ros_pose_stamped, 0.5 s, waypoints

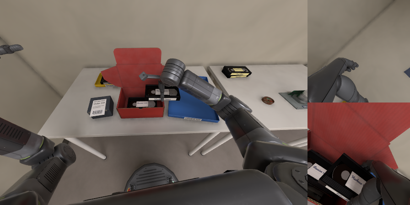R 468 -116 150, 0 0 -100, 99 -12 -1, 96, tips 15 -2 126, 21 112 120, 4 111 123, -12 111 120, -28 105 101. L 466 378 423, 89 -45 -1, -45 -89 -5, 96, tips 15 12 123, 21 -106 124, 4 -106 125, -13 -107 122, -28 -104 102. Base. Head -9 49. Camera 81 -11 550, 62 -10 -78, -15 -99 0
right_pose: {position: {x: 0.4683, y: -0.1165, z: 0.1495}, orientation: {x: -0.747, y: -0.664, z: 0.000, w: 0.003}}
right_gripper: {position: 0.0960}
right_thumb: {thumb_x: 0.0151, thumb_y: -0.0020, thumb_z: 0.1256}
right_index: {index_x: 0.0208, index_y: 0.1117, index_z: 0.1196}
right_middle: {middle_x: 0.0042, middle_y: 0.1108, middle_z: 0.1234}
right_ring: {ring_x: -0.0124, ring_y: 0.1107, ring_z: 0.1197}
right_little: {little_x: -0.0280, little_y: 0.1048, little_z: 0.1010}
left_pose: {position: {x: 0.4662, y: 0.3781, z: 0.4234}, orientation: {x: 0.689, y: -0.179, z: 0.687, w: 0.145}}
left_gripper: {position: 0.0960}
left_thumb: {thumb_x: 0.0150, thumb_y: 0.0120, thumb_z: 0.1231}
left_index: {index_x: 0.0211, index_y: -0.1056, index_z: 0.1242}
left_middle: {middle_x: 0.0039, middle_y: -0.1062, middle_z: 0.1253}
left_ring: {ring_x: -0.0126, ring_y: -0.1069, ring_z: 0.1215}
left_little: {little_x: -0.0282, little_y: -0.1044, little_z: 0.1022}
base: {forward: 0.0000, left: 0.0000, turn_left: 0.000}
head: {pan: -0.154, tilt: 0.862}

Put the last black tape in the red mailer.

right_pose: {position: {x: 0.4768, y: 0.0044, z: 0.1485}, orientation: {x: -0.737, y: -0.676, z: -0.002, w: 0.001}}
right_gripper: {position: 0.0830}
right_thumb: {thumb_x: 0.0138, thumb_y: 0.0370, thumb_z: 0.1246}
right_index: {index_x: 0.0207, index_y: 0.0926, index_z: 0.1246}
right_middle: {middle_x: 0.0041, middle_y: 0.0925, middle_z: 0.1254}
right_ring: {ring_x: -0.0125, ring_y: 0.1048, ring_z: 0.1215}
right_little: {little_x: -0.0280, little_y: 0.1056, little_z: 0.1011}
left_pose: {position: {x: 0.4659, y: 0.3786, z: 0.4232}, orientation: {x: 0.689, y: -0.179, z: 0.687, w: 0.146}}
